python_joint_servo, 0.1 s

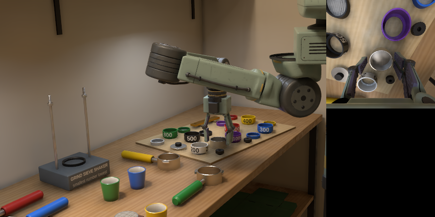R joints -23 107 90 135 78 78 -8, 466 -239 39, 0 0 -100, -98 21 0, 69. Torso joints 607. Base. Camera 278 1260 509, 24 -94 -23, -97 -23 -5
arm.servo_j([-0.410, 1.871, 1.567, 2.357, 1.356, 1.363, -0.146])
arm.gripper.move(0.069)
torso.move(0.607)
base.move(0.000, 0.000, 0.000)

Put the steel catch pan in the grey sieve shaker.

arm.servo_j([-0.410, 1.872, 1.566, 2.357, 1.355, 1.363, -0.150])
arm.gripper.move(0.049)
